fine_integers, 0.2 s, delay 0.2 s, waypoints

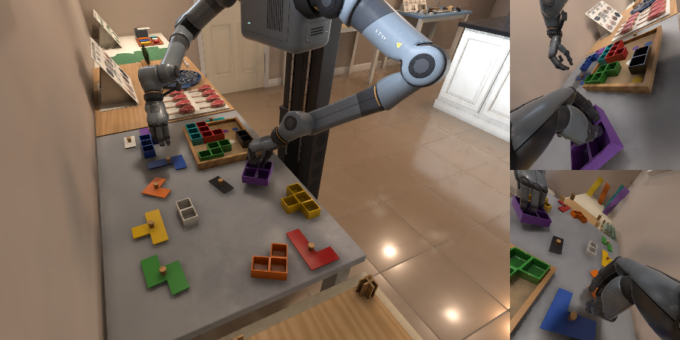R 472 -134 118, 1 2 -100, 45 89 2, 15, tips 17 31 123, 25 63 125, 6 63 125, -13 40 66. L 260 138 68, 3 -7 -100, -56 83 -8, 0, tips 17 -40 124, 24 -56 124, 6 -55 125, -13 -40 63. Base. Camera 801 772 674, -50 -62 -61, -77 63 0
47207,-13369,11820,7179,30502,365,1534,1659,3092,12347,2492,6260,12456,560,6293,12508,-1308,3995,6644,26024,13847,6755,-9123,29935,-1181,0,1660,-3962,12350,2434,-5638,12437,560,-5520,12536,-1316,-4006,6343,0,0,0

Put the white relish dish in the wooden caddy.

48928,-7381,11708,6377,30646,485,1566,1663,3012,12348,2479,6326,12458,560,6299,12506,-1312,3995,6654,25090,10308,9597,-7758,30294,-1309,0,2182,-7224,10670,2334,-3943,11739,560,-3732,11558,-1315,-4008,6111,-15,1,-12
